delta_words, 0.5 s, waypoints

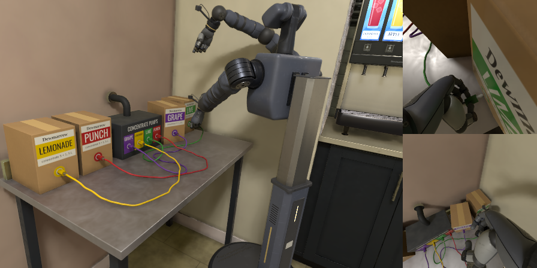R -42 -20 1362, -42 84 -35, -18 30 94, 16, tips 16 25 106, 17 68 108, 6 43 74, -10 40 66, -22 39 60. L -14 467 1648, -3 78 62, 40 -56 72, 6, tips 17 -32 106, 18 -61 108, 6 -45 63, -10 -43 56, -22 -42 51. Base. Camera 523, 2 30 95, 100 -8 0

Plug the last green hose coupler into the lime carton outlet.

R left 1 down 1 away 1 tipaway 0 close 1t500500500i500500500m500500500r500500500l501500500 L left 6 down 2 away 4 tipaway 0 close 6t500491496i502511493m500500499r500500500l501501500 B500500500
